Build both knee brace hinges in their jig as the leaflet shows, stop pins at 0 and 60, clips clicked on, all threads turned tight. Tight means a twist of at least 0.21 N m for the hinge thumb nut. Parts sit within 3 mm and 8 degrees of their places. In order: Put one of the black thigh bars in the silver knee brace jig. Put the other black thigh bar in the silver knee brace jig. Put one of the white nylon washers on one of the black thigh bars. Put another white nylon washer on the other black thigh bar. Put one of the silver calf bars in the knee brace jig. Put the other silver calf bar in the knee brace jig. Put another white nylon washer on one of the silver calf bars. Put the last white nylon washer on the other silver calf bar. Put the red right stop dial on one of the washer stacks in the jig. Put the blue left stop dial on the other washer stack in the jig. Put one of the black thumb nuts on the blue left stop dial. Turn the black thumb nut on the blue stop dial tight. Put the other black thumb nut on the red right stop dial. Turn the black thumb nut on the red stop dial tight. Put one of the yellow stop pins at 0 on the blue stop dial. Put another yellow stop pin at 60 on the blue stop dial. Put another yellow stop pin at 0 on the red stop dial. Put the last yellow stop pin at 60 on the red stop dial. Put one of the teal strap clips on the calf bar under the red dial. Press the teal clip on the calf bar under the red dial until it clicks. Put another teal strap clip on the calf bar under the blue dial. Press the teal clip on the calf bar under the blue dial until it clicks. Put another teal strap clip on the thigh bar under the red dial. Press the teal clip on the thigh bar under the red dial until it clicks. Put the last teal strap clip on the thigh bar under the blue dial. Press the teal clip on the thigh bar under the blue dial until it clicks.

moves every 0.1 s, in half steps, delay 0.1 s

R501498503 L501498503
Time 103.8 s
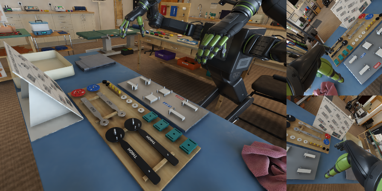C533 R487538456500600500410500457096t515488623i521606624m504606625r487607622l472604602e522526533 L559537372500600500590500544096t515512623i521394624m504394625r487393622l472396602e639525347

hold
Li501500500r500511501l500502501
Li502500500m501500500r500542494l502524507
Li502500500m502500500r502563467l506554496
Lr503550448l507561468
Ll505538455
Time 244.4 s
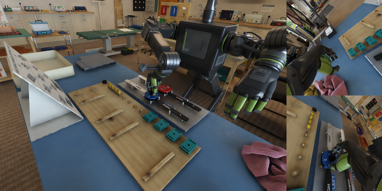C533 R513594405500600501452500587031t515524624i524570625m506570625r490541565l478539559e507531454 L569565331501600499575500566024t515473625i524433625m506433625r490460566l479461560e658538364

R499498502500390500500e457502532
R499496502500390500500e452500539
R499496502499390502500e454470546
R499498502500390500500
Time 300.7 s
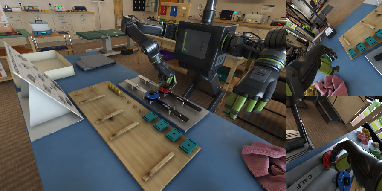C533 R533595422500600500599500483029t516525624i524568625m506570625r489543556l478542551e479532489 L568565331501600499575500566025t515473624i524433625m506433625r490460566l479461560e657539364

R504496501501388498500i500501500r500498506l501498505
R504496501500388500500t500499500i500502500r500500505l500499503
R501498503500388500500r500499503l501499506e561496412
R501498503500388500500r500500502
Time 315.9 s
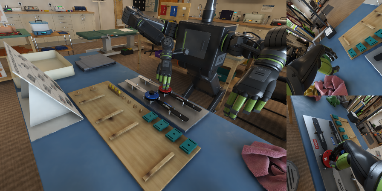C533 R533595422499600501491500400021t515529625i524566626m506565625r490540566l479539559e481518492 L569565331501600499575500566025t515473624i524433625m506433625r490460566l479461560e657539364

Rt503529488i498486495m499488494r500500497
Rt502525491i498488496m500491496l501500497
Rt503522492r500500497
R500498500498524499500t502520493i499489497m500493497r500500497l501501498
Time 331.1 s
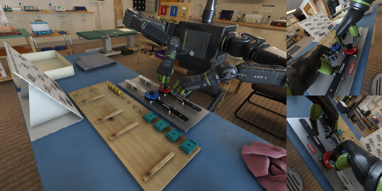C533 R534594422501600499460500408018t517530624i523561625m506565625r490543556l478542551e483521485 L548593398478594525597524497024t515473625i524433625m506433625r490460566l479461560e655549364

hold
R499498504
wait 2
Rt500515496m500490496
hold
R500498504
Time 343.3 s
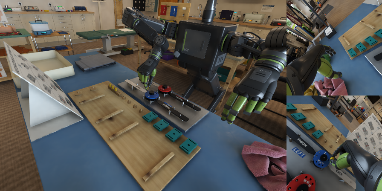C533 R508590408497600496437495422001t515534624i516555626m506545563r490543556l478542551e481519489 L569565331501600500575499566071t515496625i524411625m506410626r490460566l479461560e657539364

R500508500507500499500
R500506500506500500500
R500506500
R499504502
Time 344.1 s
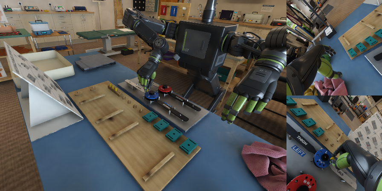C533 R507593408497600501437499422001t515534624i516555626m506545563r490543556l478542551e482520487 L569565331501600500575499566071t515496625i524411625m506410626r490460566l479461560e657539364

R501498503
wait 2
R501502503
R501506503501500498500
R499510502
R499510504
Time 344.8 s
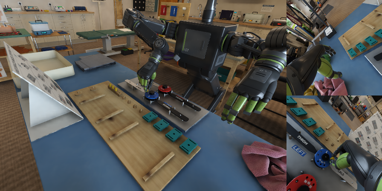C533 R508594408497600501437499422001t515534624i516555626m506545563r490543556l478542551e482521486 L569565331501600500575499566071t515496625i524411625m506410626r490460566l479461560e657539364

R499508502
R499508502
hold
R501498503
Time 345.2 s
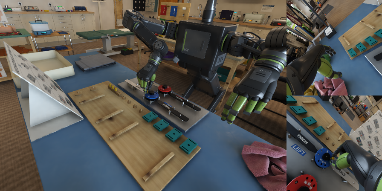C533 R507595408497600501437499422001t515534624i516555625m506545563r490543556l478542551e482522486 L569565331501600500575499566071t515496625i524411625m506410626r490460566l479461560e657539364

hold
hold
hold
hold
hold
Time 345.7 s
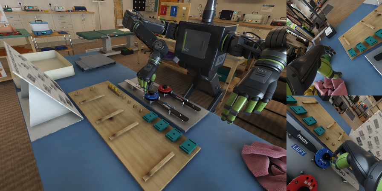C533 R507595408497600501437499422001t515534624i516555625m506545563r490543556l478542551e482522486 L569565331501600500575499566071t515496625i524411625m506410626r490460566l479461560e657539364

Rt502510497i502492497
Rt500503499i500498499
Rt500499500i500501500
Rt500496500i499503500
Rt500496500i499504500
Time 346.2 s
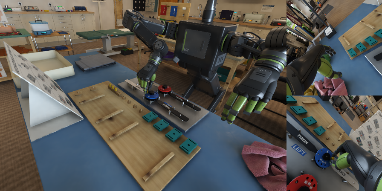C533 R507595408498600501437499422004t515532624i516557626m506545562r490543556l478542551e482522486 L569565331501600500575499566071t515496625i524411625m506410626r490460566l479461560e657539364

Rt500497500
Rt500499500
Rt500501500i500502500
Ri500502500
hold
Rt500501500
Ri500499500
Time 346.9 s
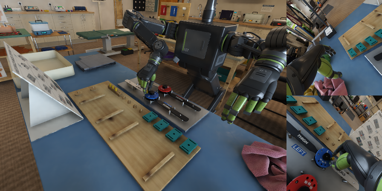C533 R507595408498600501437500422007t515530624i516561625m507545562r490543556l478542551e482522486 L569565331501600500575499566071t515496625i524411625m506410626r490460566l479461560e657539364

Ri500499500
R499496502t500498500i499505500m500500502r500499502l500499501
R500484504m500499507r500496504l501498505
R494472504497504501500m500499505r500499505l500499504
R472472510497516501500t500499500i500501500m500499507r500499503l501498504
R445480519497530501500t500499500m500500505r500501504l500499504
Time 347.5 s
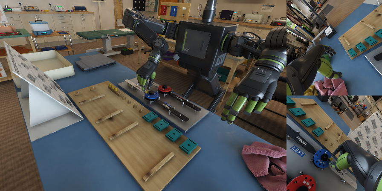C533 R505591408497600501433498425011t515528624i515566625m507544569r490541561l478540555e482520488 L569565331501600500575499566071t515496625i524411625m506410626r490460566l479461560e657539364

R421488524497536501500m500500505l501499504
R407494527497538501500r500500503l500501503
R405496528497538501500r500500502l500500502
R405498528497538501500m500500501l500500501
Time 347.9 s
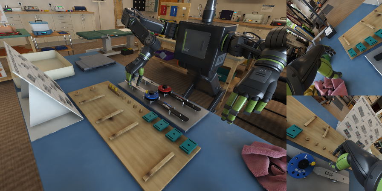C533 R486590414497600500415497447012t515528624i515566625m507543573r490541564l478539559e479520495 L569565331501600500575499566071t515496625i524411625m506410626r490460566l479461560e657539364

R407500527497536501500r500499501
R417506525497536501500r500499501
R436514520497536501500
R456518513497534501500
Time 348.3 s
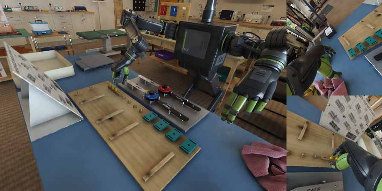C533 R468592419496600499404496472012t515528624i515566625m507543574r490540566l478539560e477523498 L569565331501600500575499566071t515496625i524411625m506410626r490460566l479461560e657539364

R480516507499520502500
R496512505
hold
R502500501
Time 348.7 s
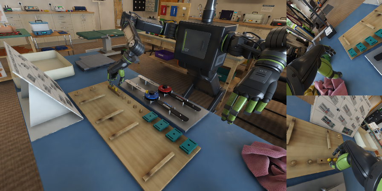C533 R466595419495600499402495481012t515528624i515566625m507543574r490540566l478539560e477524497 L569565331501600500575499566071t515496625i524411625m506410626r490460566l479461560e657539364

hold
hold
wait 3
R500506504
R500514504
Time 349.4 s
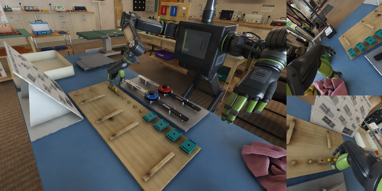C533 R466595419495600499402495480012t515528624i515566625m507543574r490540566l478539560e477525497 L569565331501600500575499566071t515496625i524411625m506410626r490460566l479461560e657539364

R499520502
R499520502
R499514502
R499508502
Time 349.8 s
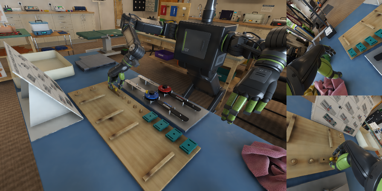C533 R466600419495600499402495480012t515528624i515566625m507543574r490540566l478539560e477527496 L569565331501600500575499566071t515496625i524411625m506410626r490460566l479461560e657539364

R500504504
hold
hold
Rt500505500i500495500
hold
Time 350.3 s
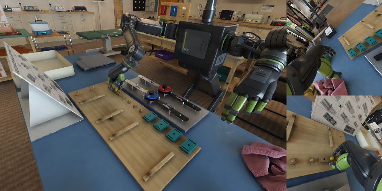C533 R466600420495600499402495480012t515528624i515566625m507543574r490540566l478539560e477527496 L569565331501600500575499566071t515496625i524411625m506410626r490460566l479461560e657539364

Rt500505500i500495500
Rt500505500i501494500
Rt500504500i501495500
Rt500504500i501494500
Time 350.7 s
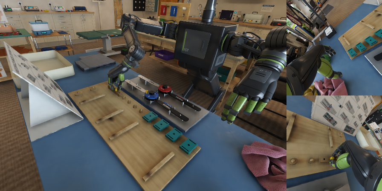C533 R466600420495600499402495480002t515534625i516559626m507543574r490540566l478539560e477527496 L569565331501600500575499566071t515496625i524411625m506410626r490460566l479461560e657539364

Rt500503499i500496499
Rt501508497i501492497m500500498r500500498l500501498
Rt501513495i502488494m500500497r500500497l501500497
Ri502488495m500500497l501501497
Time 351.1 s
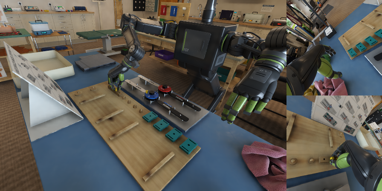C533 R466600420495600499402495480001t515535624i516557626m507544573r490540565l478539559e477527496 L569565331501600500575499566071t515496625i524411625m506410626r490460566l479461560e657539364

Rt501513496i502487496m500500497r500500497l501501497
Ri502487496m500500497r500500497
Rm500500497l500500498
Rt502513496m500500497r500500497l500500498
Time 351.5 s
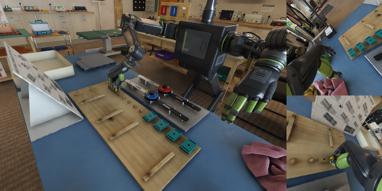C533 R466600420495600499402495480000t515535624i516557626m507544569r490540561l479540555e477527496 L569565331501600500575499566071t515496625i524411625m506410626r490460566l479461560e657539364

hold
R499496502m500500497r500501497l500501498
R499488502
R502476501500502500500m500500497l500501498
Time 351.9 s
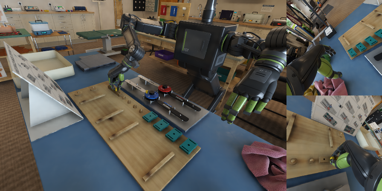C533 R465599419495600499402495480000t515535624i516557626m507544565r491541557l479541552e477527496 L569565331501600500575499566071t515496625i524411625m506410626r490460566l479461560e657539364

R510458502500510500500m500501498r499501499
R522444498500518500500
R554444494500520500500e521464463
R587456487500520500500m500500499r500502499
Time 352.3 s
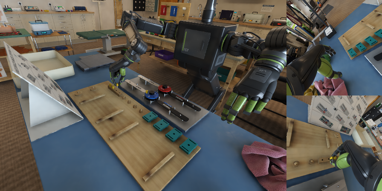C533 R471589418495600499400495491000t515535624i516557626m507545563r490542556l478541551e479521492 L569565331501600500575499566071t515496625i524411625m506410626r490460566l479461560e657539364

R605474486500522500500
R609488486500522500500
R610496484500522500500
R610500484503522499500
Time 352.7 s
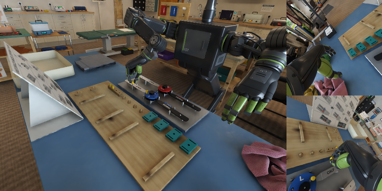C533 R494586414495600500400495508000t515535624i516557626m507545563r490543556l478541551e487519477 L569565331501600500575499566071t515496625i524411625m506410626r490460566l479461560e657539364

R607500485501520498500e565486425
R598500487500520500500e562496432
R577504490500522500500e543528446
R554512494501520498500e527548459
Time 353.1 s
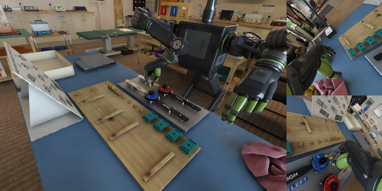C533 R515586411495600501403495524000t515535624i516557626m507545563r490543556l478541551e499520463 L569565331501600500575499566071t515496625i524411625m506410626r490460566l479461560e657539364

R524514499500512500500e514544476
R506514500500504500500e504530489
R501508503
hold
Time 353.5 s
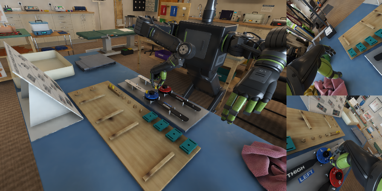C533 R518589410495600502404495529000t515535624i516557626m507545563r490543556l478541551e500527460 L569565331501600500575499566071t515496625i524411625m506410626r490460566l479461560e657539364

hold
hold
hold
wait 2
R499502504499500502500
